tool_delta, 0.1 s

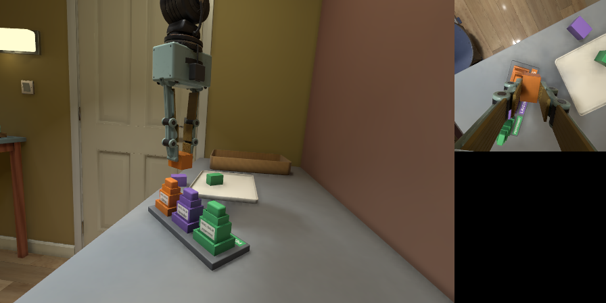R -113 89 541, 1 100 2, 63 -2 77, 34. Base. Camera 252, 1 15 99, 100 -8 0

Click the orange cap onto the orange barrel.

R492473504502500514490 B500500500
